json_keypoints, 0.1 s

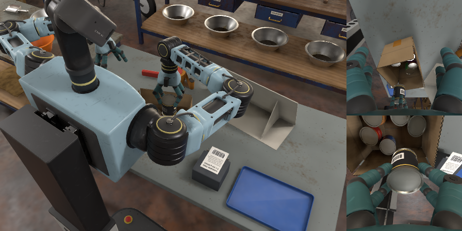R 391 1 1047, -15 -6 -99, 36 -93 0, 39, tips 19 -26 130, 19 29 131, -19 32 131, -19 -29 131. L 388 294 1082, 1 -21 -98, 100 8 0, 112, tips 19 66 131, 19 -66 131, -19 -66 131, -19 67 131. Base. Camera -264 -500 1839, 55 40 -73, 58 -81 -1
{"right": {"points": [408.7, 8.0, 1165.2, 380.2, 28.4, 1046.7, 401.2, -26.3, 1046.8], "thumb": [19.0, -25.7, 129.8], "index": [18.6, 29.0, 131.0], "middle": [-18.6, 31.5, 130.8], "ring": [-18.6, -28.7, 130.7]}, "left": {"points": [386.2, 318.9, 1199.3, 453.7, 299.1, 1081.8, 322.4, 288.3, 1082.1], "thumb": [18.7, 66.2, 131.1], "index": [18.6, -65.7, 131.0], "middle": [-18.6, -66.5, 131.2], "ring": [-18.6, 66.6, 131.1]}, "base": [0.0, 0.0, 0.000]}

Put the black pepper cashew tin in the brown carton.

{"right": {"points": [406.8, -0.2, 1112.7, 381.0, 13.3, 994.2, 396.6, -27.6, 994.2], "thumb": [18.1, -2.9, 122.0], "index": [18.6, -7.7, 115.1], "middle": [-18.6, -6.0, 115.7], "ring": [-18.6, 7.3, 115.2]}, "left": {"points": [386.2, 318.9, 1199.2, 453.4, 299.4, 1081.7, 322.6, 288.6, 1082.0], "thumb": [18.7, 65.8, 130.7], "index": [18.6, -65.7, 131.1], "middle": [-18.6, -66.4, 131.2], "ring": [-18.6, 66.5, 131.2]}, "base": [0.0, 0.1, 0.000]}
